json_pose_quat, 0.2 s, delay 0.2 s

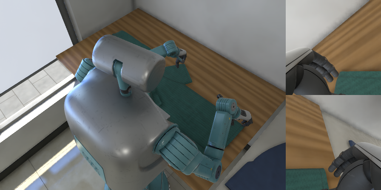R 516 -278 857, 2 -1 -100, 73 -68 2, 38, tips 15 21 124, 21 73 125, 4 74 125. L 631 208 861, -1 0 -100, -99 -17 1, 38, tips 15 -20 125, 21 -73 125, 4 -73 125. Base. Camera -182 -389 1888, 38 46 -80, 72 -69 -6
{"right": {"position": [0.516, -0.278, 0.857], "rotation": [0.010, 0.918, 0.397, 0.006], "gripper": 0.038, "thumb": [0.015, 0.021, 0.124], "index": [0.021, 0.073, 0.125], "middle": [0.004, 0.074, 0.125]}, "left": {"position": [0.631, 0.208, 0.861], "rotation": [0.002, 0.763, -0.646, -0.003], "gripper": 0.038, "thumb": [0.015, -0.020, 0.125], "index": [0.021, -0.073, 0.125], "middle": [0.004, -0.073, 0.125]}, "base": [0.000, 0.000, 0.000]}

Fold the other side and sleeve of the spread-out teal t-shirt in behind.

{"right": {"position": [0.526, -0.273, 0.858], "rotation": [0.002, 0.924, 0.383, 0.001], "gripper": 0.037, "thumb": [0.015, 0.021, 0.125], "middle": [0.004, 0.074, 0.126]}, "left": {"position": [0.652, 0.205, 0.857], "rotation": [0.000, 0.770, -0.638, -0.001], "thumb": [0.016, -0.020, 0.124], "index": [0.021, -0.074, 0.126], "middle": [0.004, -0.073, 0.126]}}
